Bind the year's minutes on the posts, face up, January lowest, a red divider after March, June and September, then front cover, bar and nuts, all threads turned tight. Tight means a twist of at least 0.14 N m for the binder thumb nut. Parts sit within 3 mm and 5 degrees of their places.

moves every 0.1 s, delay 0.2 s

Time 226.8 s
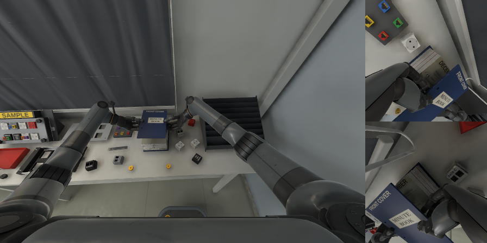C551 R474643367403502477502600500014t517532624i525562625m506562625r486563621e558591297 L439641367600500507501400491000t517460623i524445624m506446624r487448620e400596272 E500550

R500500500t500505500i500495500m500495500r500496500
Rt500505500i499494500m500495500r500496500 Lt503476489i499514494m500505497r500502499
Rt500502499i500498499m500499499r500495500 Lt501492497i500505498m500502499r500501500
Rt502514495i499493497m500497498r501494500 Lt500501500i500499500m500499500r500499500
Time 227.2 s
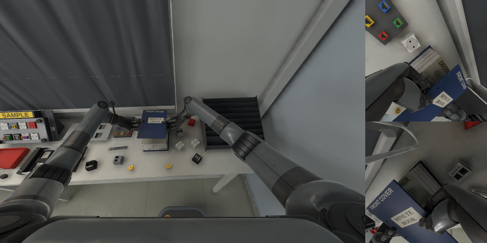C551 R472643367403502477502600501003t517537624i524556625m506556625r486558621e557591297 L439641367600500507501400491000t517460623i524445624m506446624r487448620e400596272 E500550

Rt503526488i499488494m500494496r500496499 Lt500501500i500499500m500499500r500499500
Rt505533483i499483492m500491495r500495498 Lt500501500i500498500m500498500r500497500
Lt500501500i500498500m500497500r500497500
Rt505530485i498481491m500491496 Lt500506499i500495499m500494500r499493500
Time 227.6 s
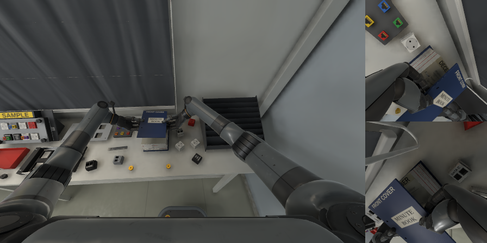C551 R472643367403502477502600501000t517539623i524555625m506555624r487554621e557591298 L439641367600500507500400491002t517463624i524443625m506445624r487448620e400596272 E500550

Lt500506500i501494500m500494501r499493501
L500500499i501494500r499494501
Lm500498500
Li500499500r500498500
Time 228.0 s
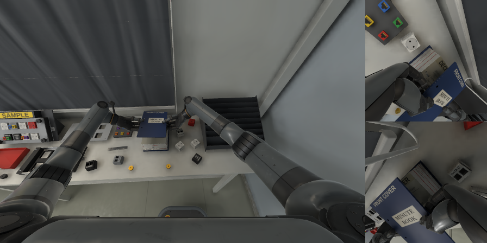C551 R472643367403502477502600501000t517540623i524555625m506554624r487553621e557591298 L439641367600500507500400491012t517467623i525438624m506440624r486441620e400596272 E500550

L496499500i500501500
L492499499
L485499499
L479501499499500500500
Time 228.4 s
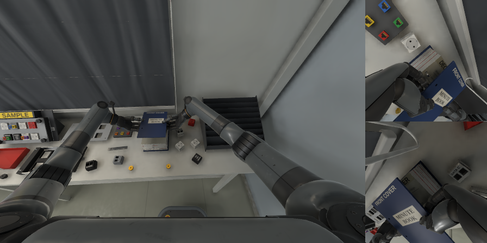C551 R472643367403502477502600501000t517540623i524555625m506554624r487553621e557591298 L438641367600500507500400491017t517469624i525434624m506438624r486438621e400596272 E500550

R501497499502500499500 L480504499498501501500
R501494498504500496500 L486508499497501502500i500501500
R501492497506501493500 L493512500495501504500i500502500
R502490496507501492500 L498514500494501504500
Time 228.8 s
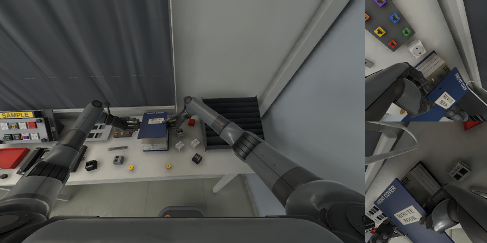C551 R472642367403503477503600502000t517540623i524555625m506554624r487552621e558591297 L431642366600500506501400492016t517469624i525435624m506438624r486437621e400594274 E500550

R501494496506501494500 L500511500496501503500
R500500498504501497500 L500508500497501502500
R500504499 L500504500
R500504500 L500501500500500501500
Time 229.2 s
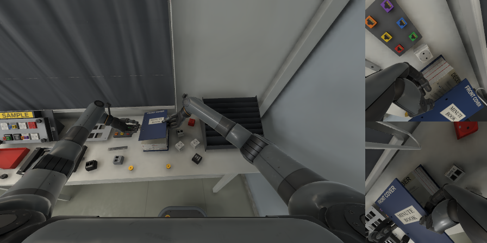C551 R472640366403515479513599511000t517540623i524555625m506554624r487552620e564593296 L428647366600505504505400499015t517469624i525437624m506438624r486437621e402592278 E500550

R500502500500500500500
hold
hold
R499505499
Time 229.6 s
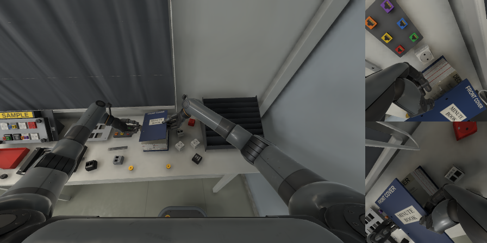C551 R473641366403517480514598512000t517540623i524555625m506554624r487552620e565593295 L428648366600507504507400500015t517469624i525437624m506438624r486437621e403592279 E500550

R498510500500499501500
R498511500
R499507500499499501500
R499504499
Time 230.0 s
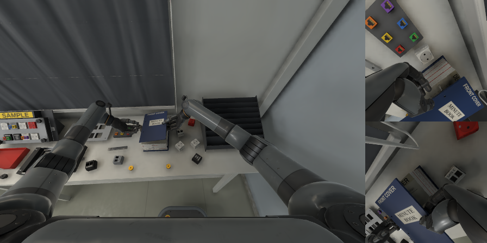C551 R472644365404516479514598512000t517540623i524555625m506554624r487552620e563593295 L428648366600507504507400500015t517469624i525437624m506438624r486437621e402592279 E500550

R500501500500500500500
hold
hold
hold
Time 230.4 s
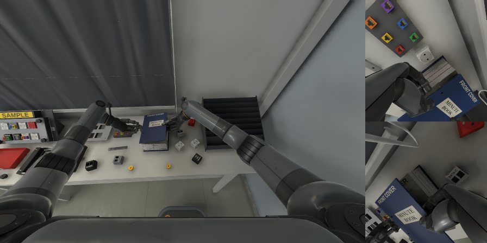C551 R472646365404516478513598511000t517540623i524555625m506554624r487552620e561593295 L428648366600507504507400500015t517469624i525437624m506438624r486437621e402592279 E500550

R500501501500500501500
R500502501
R500503501
R500503500
R500504500
